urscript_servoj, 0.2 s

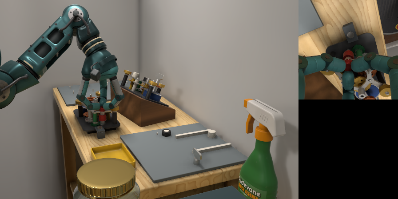R joints -42 0 128 -40 -107 -128, 339 143 63, 1 1 -100, -87 49 -1, 11, tips 0 -14 135, 12 7 135, -12 7 135. Torso joints 666. Base. Camera 458 -701 379, 1 95 -32, 100 -1 1
servoj([-0.7311, 0.0053, 2.2263, -0.6900, -1.8720, -2.2332])
rq_move(236)
set_thumb([0.000, -0.014, 0.135])
set_index([0.012, 0.007, 0.135])
set_middle([-0.012, 0.007, 0.135])
set_torso([0.666])
set_base([0.000, 0.000, 0.0000])

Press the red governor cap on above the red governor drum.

servoj([-0.7268, -0.0047, 2.1801, -0.6758, -1.8394, -2.2066])
rq_move(255)
set_thumb([0.000, 0.004, 0.123])
set_index([-0.010, -0.006, 0.115])
set_middle([0.009, -0.008, 0.115])
set_torso([0.665])
set_base([0.000, 0.000, -0.0004])
